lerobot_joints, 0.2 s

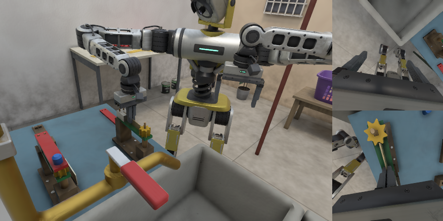R joints 96 65 -106 129 -95 81 8, 333 -239 146, 0 0 -100, 83 -55 0, 2. L joints 109 42 -88 131 -70 92 -91, 293 121 279, 0 0 -100, 0 -100 0, 110. Torso joints 421. Base. Camera 942 42 568, -85 -20 -49, -26 96 6
{"right_j1.pos": 95.8, "right_j2.pos": 65.4, "right_j3.pos": -105.8, "right_j4.pos": 129.3, "right_j5.pos": -94.7, "right_j6.pos": 80.5, "right_j7.pos": 7.5, "right_grip.pos": 2, "left_j1.pos": 108.9, "left_j2.pos": 42.4, "left_j3.pos": -88.1, "left_j4.pos": 130.9, "left_j5.pos": -69.9, "left_j6.pos": 91.8, "left_j7.pos": -90.9, "left_grip.pos": 100, "t1.pos": 421.3, "forward.pos": 0.0, "left.pos": 0.0, "turn_left.pos": 0.0}

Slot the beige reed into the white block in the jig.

{"right_j1.pos": 95.0, "right_j2.pos": 65.4, "right_j3.pos": -106.2, "right_j4.pos": 129.1, "right_j5.pos": -95.7, "right_j6.pos": 79.6, "right_j7.pos": 7.4, "right_grip.pos": 0, "left_j1.pos": 108.8, "left_j2.pos": 42.2, "left_j3.pos": -88.1, "left_j4.pos": 130.7, "left_j5.pos": -69.9, "left_j6.pos": 91.9, "left_j7.pos": -91.0, "left_grip.pos": 100, "t1.pos": 420.7, "forward.pos": 0.0, "left.pos": 0.0, "turn_left.pos": 0.0}
